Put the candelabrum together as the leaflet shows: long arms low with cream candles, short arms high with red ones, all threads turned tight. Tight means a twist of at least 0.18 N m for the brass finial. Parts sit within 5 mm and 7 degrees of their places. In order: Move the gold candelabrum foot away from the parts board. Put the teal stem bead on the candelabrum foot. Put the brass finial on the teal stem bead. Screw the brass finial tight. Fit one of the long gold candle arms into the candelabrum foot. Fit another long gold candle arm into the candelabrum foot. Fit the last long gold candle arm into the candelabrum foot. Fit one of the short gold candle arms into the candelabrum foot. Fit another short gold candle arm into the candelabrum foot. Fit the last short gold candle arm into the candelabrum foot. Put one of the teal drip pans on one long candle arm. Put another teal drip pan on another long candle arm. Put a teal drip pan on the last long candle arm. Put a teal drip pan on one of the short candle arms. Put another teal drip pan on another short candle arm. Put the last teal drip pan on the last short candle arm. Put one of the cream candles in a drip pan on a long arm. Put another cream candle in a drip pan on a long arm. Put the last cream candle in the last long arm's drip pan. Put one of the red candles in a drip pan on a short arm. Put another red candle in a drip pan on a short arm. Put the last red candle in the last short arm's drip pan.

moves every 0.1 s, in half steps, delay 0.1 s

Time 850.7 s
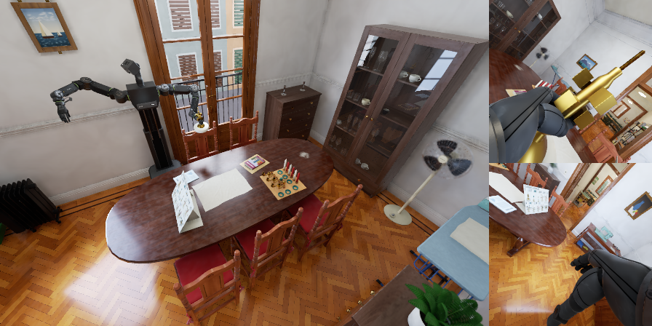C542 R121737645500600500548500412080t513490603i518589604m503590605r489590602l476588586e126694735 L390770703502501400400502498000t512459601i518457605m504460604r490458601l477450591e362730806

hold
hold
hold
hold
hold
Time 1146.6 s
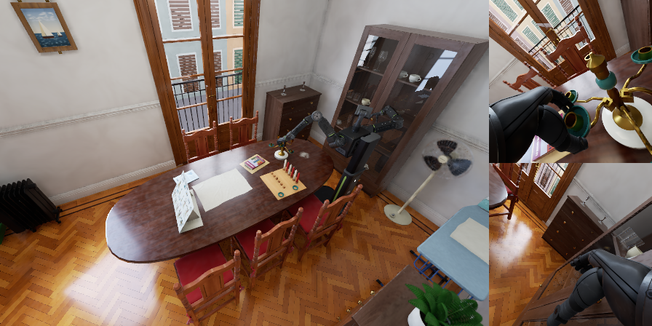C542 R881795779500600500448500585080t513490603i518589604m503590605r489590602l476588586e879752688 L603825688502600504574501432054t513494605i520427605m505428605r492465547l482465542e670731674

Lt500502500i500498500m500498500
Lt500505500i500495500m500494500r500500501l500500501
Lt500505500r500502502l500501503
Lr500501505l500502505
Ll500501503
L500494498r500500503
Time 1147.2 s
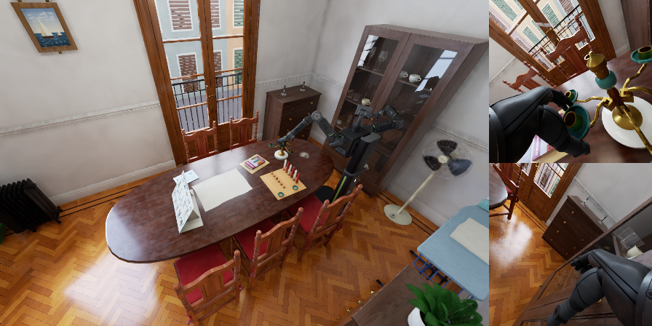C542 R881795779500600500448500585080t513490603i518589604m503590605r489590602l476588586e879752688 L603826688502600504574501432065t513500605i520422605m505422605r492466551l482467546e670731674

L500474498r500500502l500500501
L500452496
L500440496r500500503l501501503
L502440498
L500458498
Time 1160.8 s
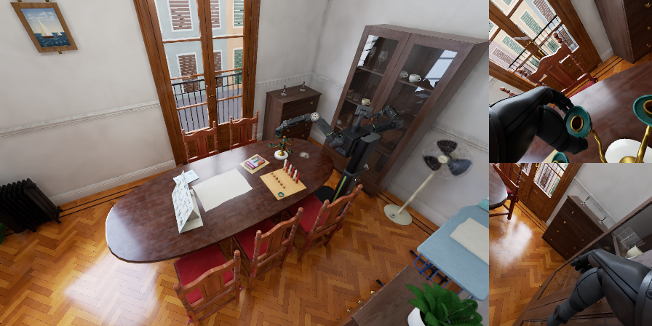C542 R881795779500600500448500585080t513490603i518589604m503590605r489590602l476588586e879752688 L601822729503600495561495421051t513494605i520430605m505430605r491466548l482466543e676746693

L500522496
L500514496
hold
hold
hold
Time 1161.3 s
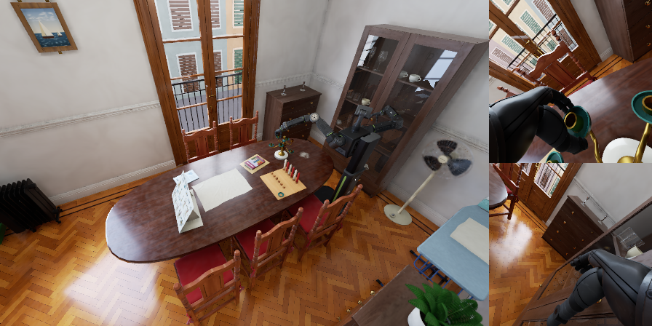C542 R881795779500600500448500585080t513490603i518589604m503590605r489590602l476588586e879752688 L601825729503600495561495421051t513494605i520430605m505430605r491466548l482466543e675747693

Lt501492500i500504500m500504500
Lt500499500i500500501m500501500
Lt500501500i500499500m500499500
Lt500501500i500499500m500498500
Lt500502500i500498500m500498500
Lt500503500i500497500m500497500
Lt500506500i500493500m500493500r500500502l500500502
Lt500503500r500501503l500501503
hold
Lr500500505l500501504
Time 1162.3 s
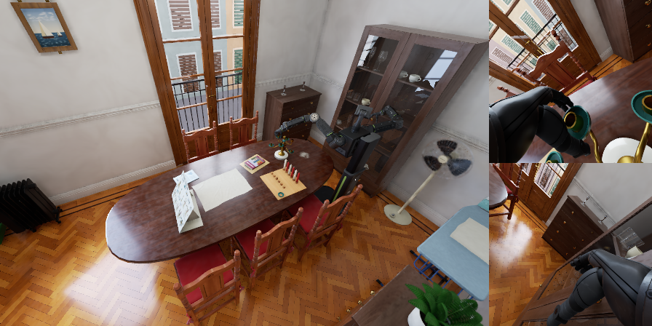C542 R881795779500600500448500585080t513490603i518589604m503590605r489590602l476588586e879752688 L601825729503600495561495421066t513500605i520422606m505422605r491466550l482467546e675747693

L498486498r500500504
L498462498l501500503
L500444498r500500502
L500438496e512474494
L500448496e508480494
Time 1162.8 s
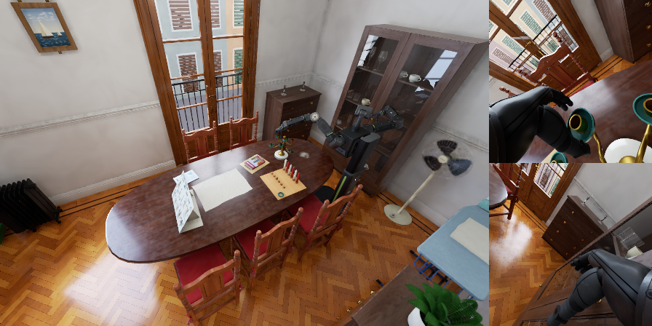C542 R881795779500600500448500585080t513490603i518589604m503590605r489590602l476588586e879752688 L601819729502600495561495421066t513500605i520421606m505421605r492466555l482468550e677744693

Le504488496
hold
L500496498
hold
hold
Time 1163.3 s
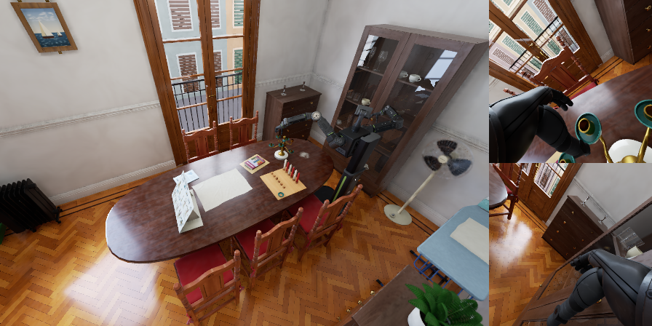C542 R881795779500600500448500585080t513490603i518589604m503590605r489590602l476588586e879752688 L601814729503600495561495421066t513500605i520421606m505421605r492466555l482467550e678742692

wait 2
L498478496t500501500i500499500m500499500
L498456490
L497438464500498500500
L496440430500494500500e511454470
L493470398500490500500e503450460
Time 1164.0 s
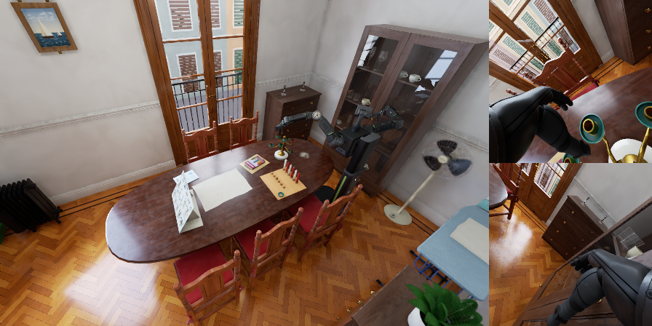C542 R881795779500600500448500585080t513490603i518589604m503590605r489590602l476588586e879752688 L601807726502600495561495421068t513501604i520420606m505420605r492466555l482467550e680738690

L492506376500488500500e492456454
L492534366500486500500e480464449
L492546364500486500500e472470445
L494548364500486500500e466476439
L494550364500486500500e460482435
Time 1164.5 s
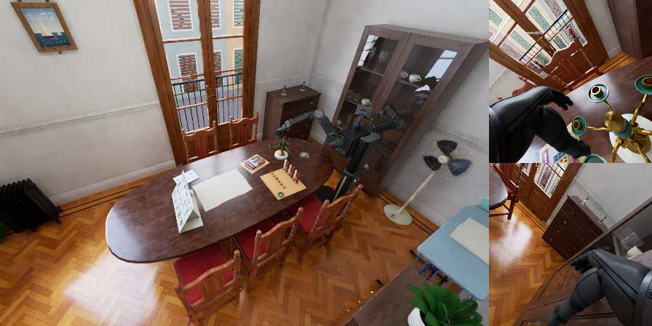C542 R881795779500600500448500585080t513490603i518589604m503590605r489590602l476588586e879752688 L599810700502600497568496427068t513501604i520420606m505420605r492466555l482467550e676729678

L494550364500486500500e456486431
L494550364500486500500e454492428
L494550364500486500500e454498426
L494550364500486500500e455504422
L494550364500486500500e455510422
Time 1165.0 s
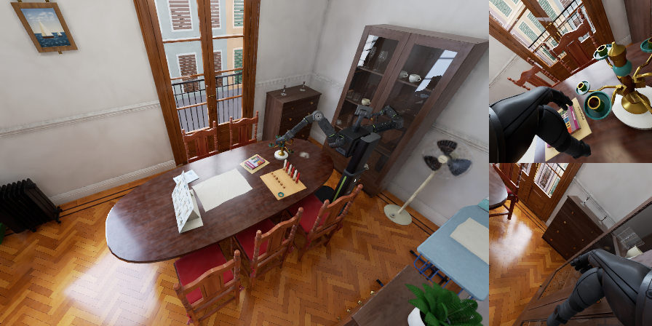C542 R881795779500600500448500585080t513490603i518589604m503590605r489590602l476588586e879752688 L598820672502600497575497434068t513501604i520420606m505420605r492466555l482467550e666728663

L494550364500486500500e455516422
L494550364500486500500e457522423
L494550364500486500500e459528423
L494550364500486502500e461534423
L494550364500486502500e462538425
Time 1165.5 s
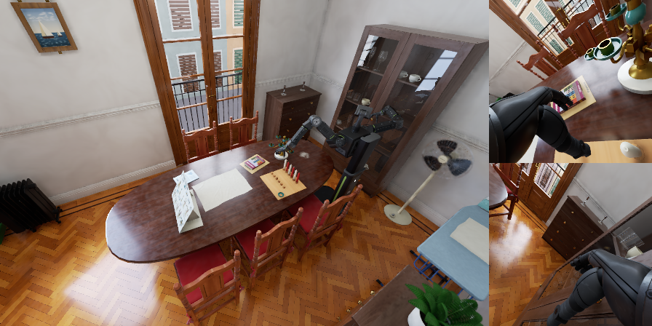C542 R881795779500600500448500585080t513490603i518589604m503590605r489590602l476588586e879752688 L596831644502600498582497442068t513501604i520420606m505420605r492466555l482467550e657732646

L494550364500486502500e464544425
L494550366500486502500e466548425
L494550366498486502500e470552425
L494550366498486500500
L494550366500486500500
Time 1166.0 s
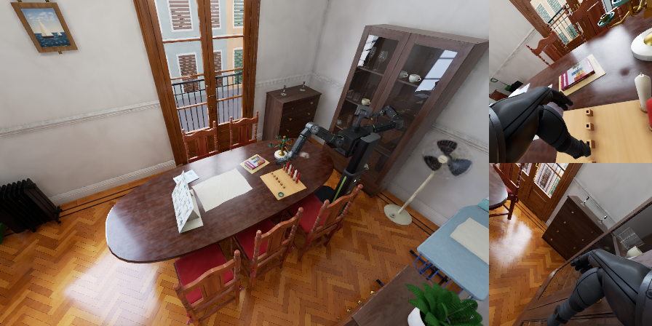C542 R881794779500600500448500585080t513490603i518589604m503590605r489590602l476588586e879752688 L594842615501600499587498451068t513501604i520420606m505420605r492466555l482467550e650743630

L494550364500486502500
L494550364500486502500
L494550366500486502500
L494550366500486502500
L494548368498486502500
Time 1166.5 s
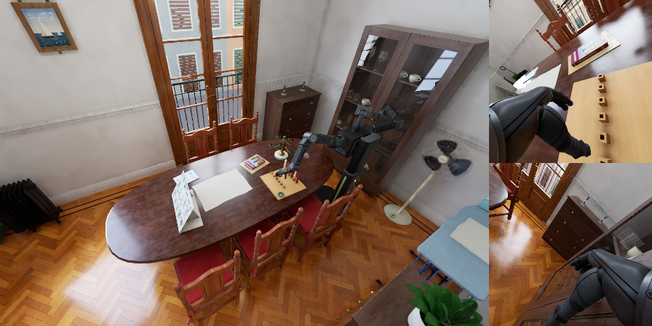C542 R881794779500600500448500585080t513490603i518589604m503590605r489590602l476588586e879752688 L593852587502600500591498460068t513501604i520420606m505420605r492466555l482467550e646759614

L494546372498486504500
L494544382498488504500
L495534404500490504500
L496524430500492502500
L497514460
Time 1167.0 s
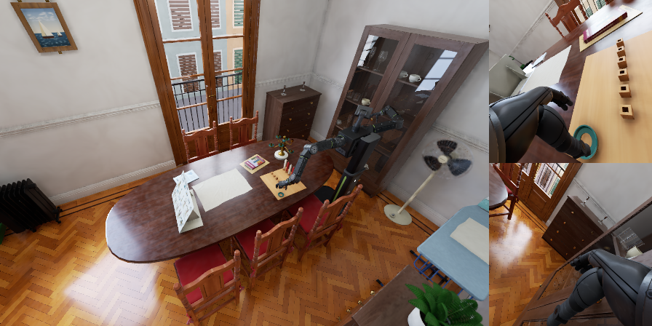C542 R881794778500600500448500585080t513490603i518589604m503590605r489590602l476588586e879752688 L592862562501600500594499467068t513501604i520420606m505420605r492466555l482467550e650777600

hold
hold
hold
L500498502
hold
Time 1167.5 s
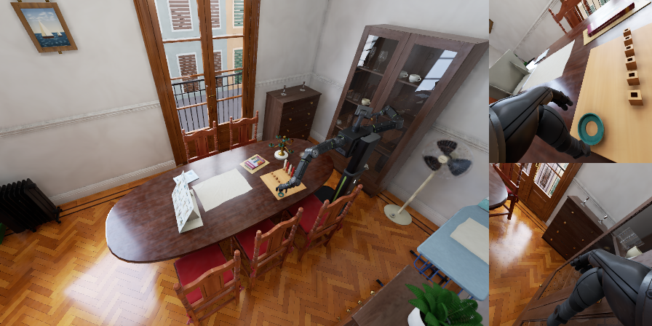C542 R881794778500600500448500585080t513490603i518589604m503590605r489590602l476588586e879752688 L592863559500600500595500469068t513501604i520420606m505420605r492466555l482467550e651780598

hold
L502516502
L502532504
L502546506
L502550504500498502500
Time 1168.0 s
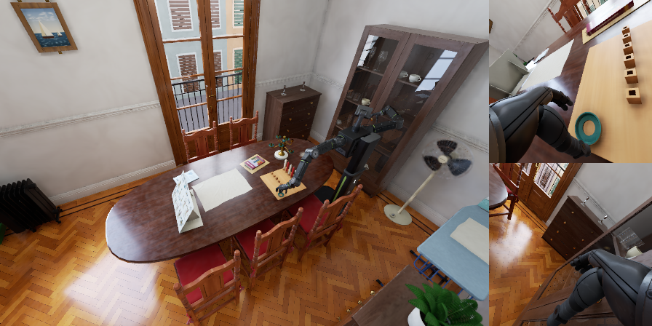C542 R881794778500600500448500585080t513490603i518589604m503590605r489590602l476588586e879752688 L592867559500600500595500469068t513501604i520420606m505420605r492466555l482467550e651782596

L502546504
L502540502
L500524502
hold
hold
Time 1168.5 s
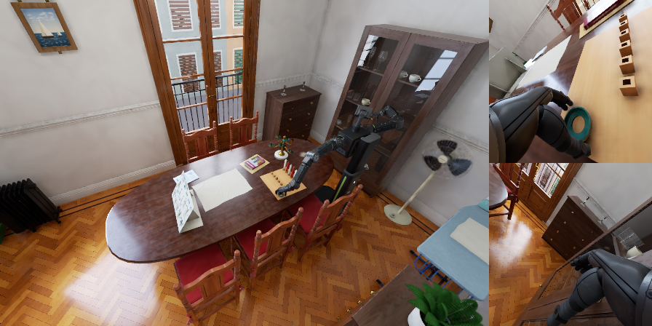C542 R881794778500600500448500585080t513490603i518589604m503590605r489590602l476588586e879752688 L592874560500600500595500469068t513501604i520420606m505420605r492466555l482467550e654787594

hold
Lt500497500i500502500m500503500
Lt500495500i500504500m500505500
Lt500495500
Lt500495500i500504500m500505500
Lt500495500i500504500m500505500
Lt500495500i500504500m500505500
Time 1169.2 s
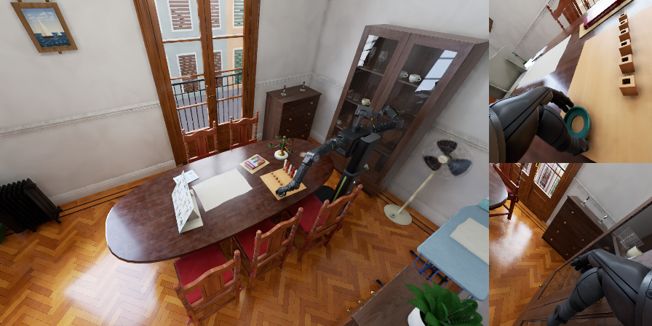C542 R881794778500600500448500585080t513490603i518589604m503590605r489590602l476588586e879752688 L592875560499600500595500470055t513494605i520426606m505427605r492466555l482467550e654788594

Lt500501500i500504500m501500500
Lt500501500i500504500
Lt500497500i499500500m500502500
Lt500489500i500502500m500505499r500500499l500500499
Lt501483499i500504500m500507499r500500497l500500498
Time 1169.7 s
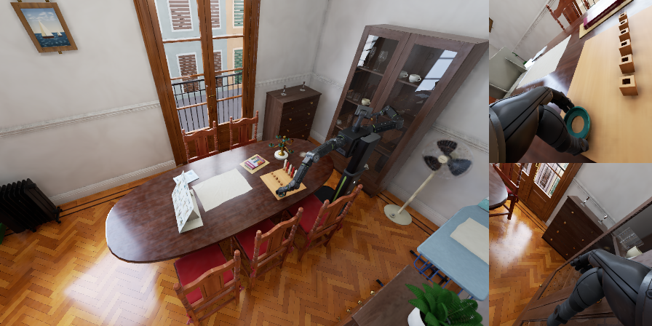C542 R881794778500600500448500585080t513490603i518589604m503590605r489590602l476588586e879752688 L592875560499600500595500470053t513494605i520428606m505428605r492466555l482467550e654788594

Lt501483499i500507500m500508499
Li499508500m499509499l501500498
Lr500500498l501499498
Lr500500498
Lr500500498l500500498
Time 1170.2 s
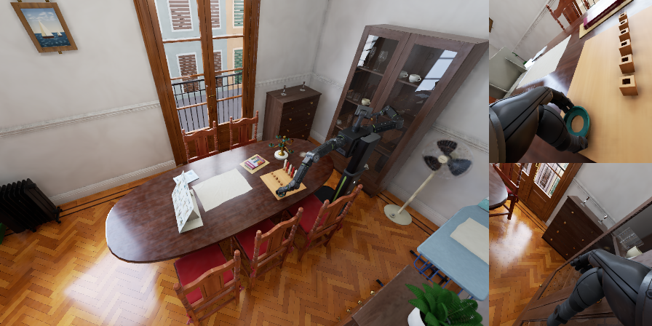C542 R881794778500600500448500585080t513490603i518589604m503590605r489590602l476588586e879752688 L592875560500600500595500470051t513493605i519429606m505429605r492467551l482467546e654788594

hold
Lt500484498r500500498l500500498
hold
hold
Lr500499498l500499499
L502500502
L502500504
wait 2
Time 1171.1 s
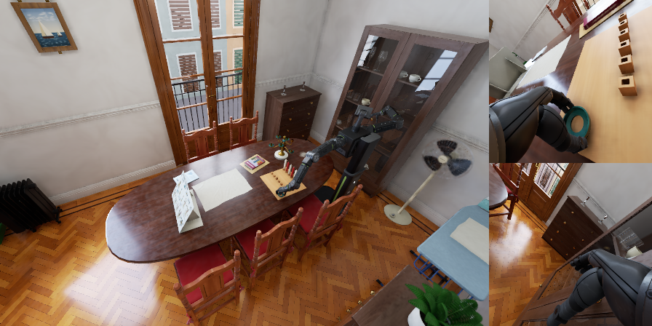C542 R881794778500600500448500585080t513490603i518589604m503590605r489590602l476588586e879752688 L592875560499600500595500470051t513492605i519428606m505429605r492466548l482466543e653787594

Lr500499499l500499499
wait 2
L500486500
L500468502
L502442506500502500500
L504422514500504500500
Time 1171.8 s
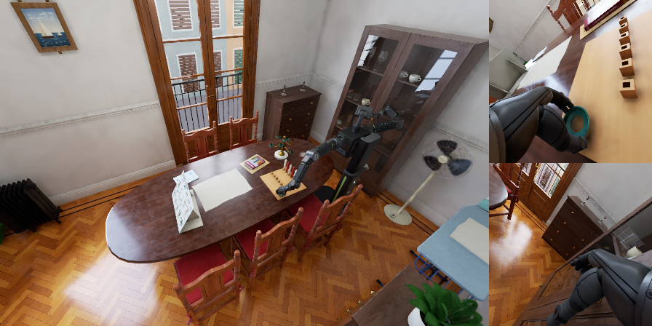C542 R881794778500600500448500585080t513490603i518589604m503590605r489590602l476588586e879752688 L592870560499600500595501469051t513492605i519428606m505429605r492465547l482465542e652783596

L511408538498510500500
L520406565498518498500e472398573
L529418595498526498500e479392577
L534434615500532498500
L538448627500536498500
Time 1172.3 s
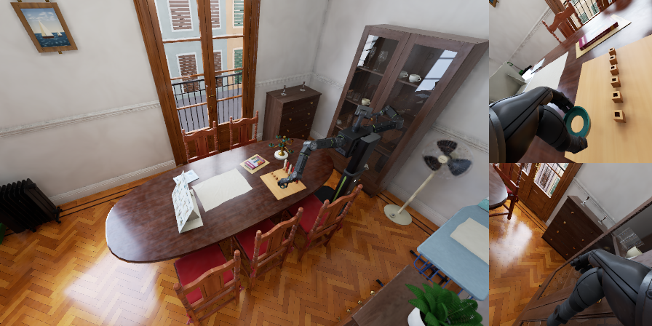C542 R881794778500600500448500586080t513490603i518589604m503590605r489590602l476588586e879752688 L596853574499600498590500457051t513492605i519429606m505429605r492465547l482465542e647763610

L540456631500538498500
L540460633500538498500
L540462633500538498500
L540462633500538498500t499484498m501509498r499499500
L540460633500538498500e524434569
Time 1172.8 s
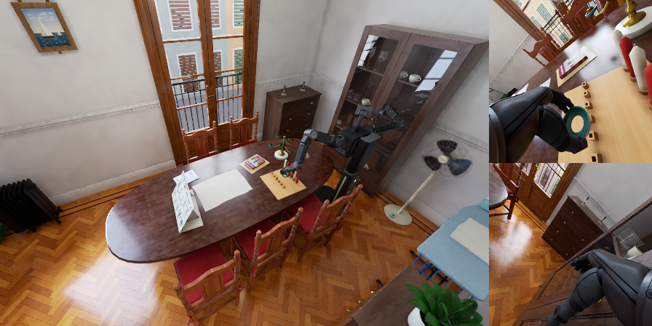C542 R881794779500600500448500586080t513490603i518589604m503590605r489590602l476588586e879752688 L604844602498600497576499435051t512492604i519429606m505429605r492465547l482465542e648746627

L540460633502540498500
L540460633502540498500
L540460631500538498500
L540462631500538498500
L540462631500538500500t502484499m499508499e544452569
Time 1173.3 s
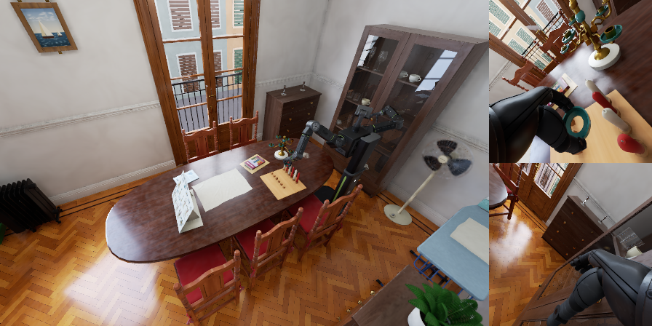C542 R881794779500600500448500586080t513490603i518589604m503590605r489590602l476588586e879752688 L613836629498600497556499417051t511493604i520429606m506429605r491464547l482465542e655734642

L540462631500538500500e546456566
L540460631500538500500e550458566
L540460631500538498500
L540460631502538498500
L540460631502538500500
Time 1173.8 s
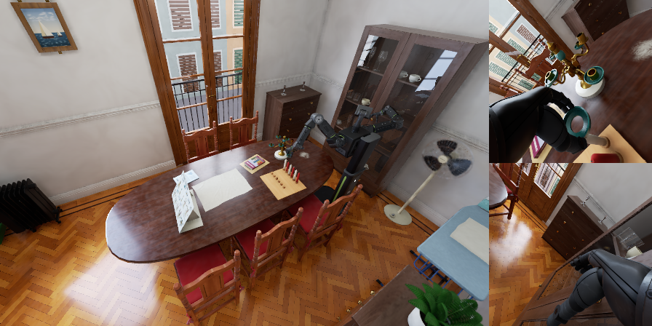C542 R881795779500600500448500586080t513490603i518589604m503590605r489590602l476588586e879752688 L621828657497600497531498405051t512493605i520429606m505429605r491464547l482465542e666725657

L540460631502538500500
L540462631500538500500
L538462631500538500500e558486556
L538462631500538500500
L538460629502538500500
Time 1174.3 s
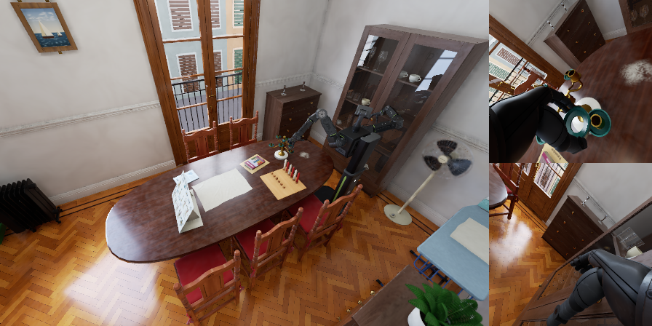C542 R881795779500600500448500585080t513490603i518589604m503590605r489590602l476588586e879752688 L629820685495600497505497400051t512493605i520429606m505429605r491464547l482465542e678722670

L538460629502538500500
L538470623502536500500
L534482613502532500500
L525506579502524500500
L513522544502514500500t502484499
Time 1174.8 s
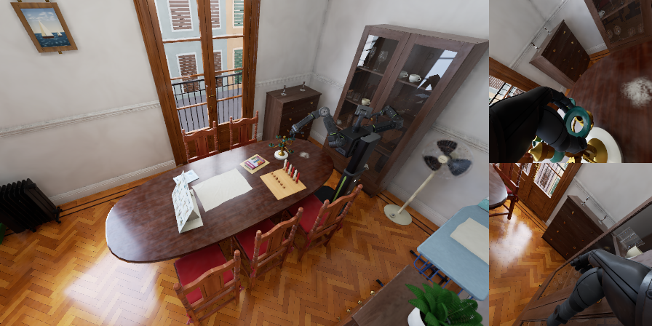C542 R881795779500600500448500585080t513490603i518589604m503590605r489590602l476588586e879752688 L637815709494600498481497402051t512493605i520429606m505429605r491464547l482465542e687723681

L505524516
hold
hold
L500500498
Le494498494
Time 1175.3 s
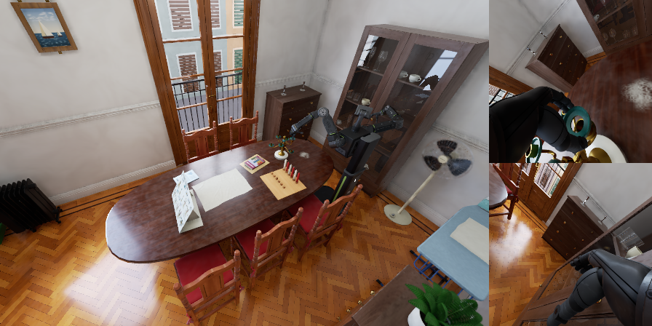C542 R881795779500600500448500585080t513490603i518589604m503590605r489590602l476588586e879752688 L638818712495600499478498402051t513493605i520429606m505429605r491464547l482465542e686725682

hold
hold
hold
L498502494502500498500
L498504490
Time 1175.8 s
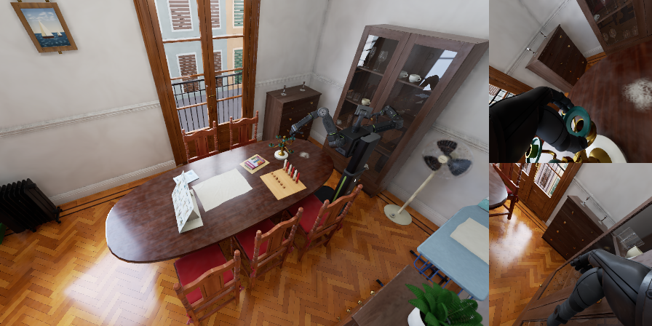C542 R881795779500600500448500585080t513490603i518589604m503590605r489590602l476588586e879752688 L637818712495600499478498402051t513493605i520429606m505429605r491464547l482465542e685725681

L498504490502500496500
hold
L500504496
L500506496
L500510496
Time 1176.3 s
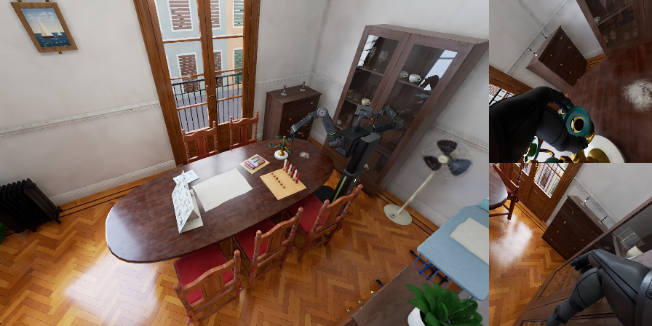C542 R881795779500600500448500585080t513490603i518589604m503590605r489590602l476588586e879752688 L637819711497600500478499402051t513493605i520429606m505429605r491464547l482465542e684725681

L498510496
L498508498
L498504498
hold
hold
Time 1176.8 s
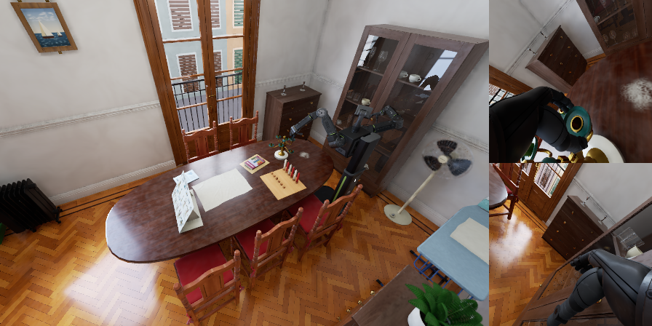C542 R881795779500600500448500585080t513490603i518589604m503590605r489590602l476588586e879752688 L637821711497600500478499402051t513493605i520429606m505429605r491464547l482465542e683726681

hold
hold
L498498496
L498498494
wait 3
L498512498
L498524498
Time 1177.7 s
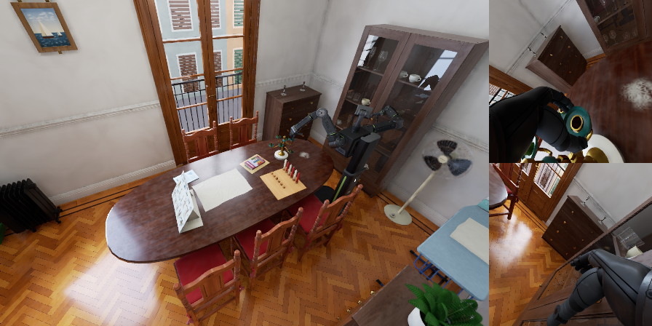C542 R881795779500600500448500585080t513490603i518589604m503590605r489590602l476588586e879752688 L637820710497600500478499402051t513493605i520429606m505429605r491464547l482465542e683726681

L498528496t500484498i500507499
L498524496
hold
hold
hold
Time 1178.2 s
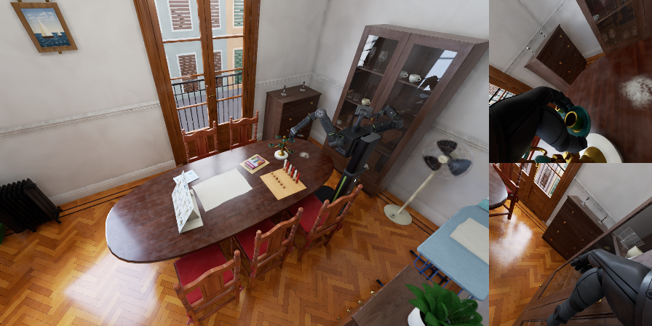C542 R881795779500600500448500585080t513490603i518589604m503590605r489590602l476588586e879752688 L637825710497600500478499402051t512492604i520429605m505429605r491464547l482465542e681728682

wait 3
Lt500488499i500505500m500506499
Lt500496500i500502500m500502500
Lt500501500i500499500m500499500
Lt500501500i500499500m500499500
Lt500502500i500498500m500498500
Lt500502500i500497500m500498500
Lt500505500i500495500m500495500r500501501l500500501
L500500498t500505500i500495500m500495500l501502502
Li500497500r500501505l500501503
